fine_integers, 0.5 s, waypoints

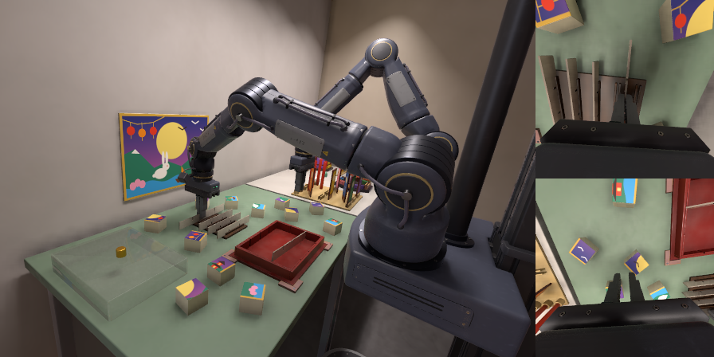R 440 -130 118, 0 0 -100, 0 100 0, 14. L 648 154 31, 0 0 -100, 100 9 0, 2. Base. Camera 27 704 404, 53 -80 -27, -81 -58 10
44009,-13033,11849,-27,31411,78,1406,64752,15433,3138,-21190,-23159,-33,178,0,0,0

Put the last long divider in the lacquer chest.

44021,-13030,11841,-28,31412,68,1406,63280,15222,7521,-21198,-23165,-55,31,2,2,0
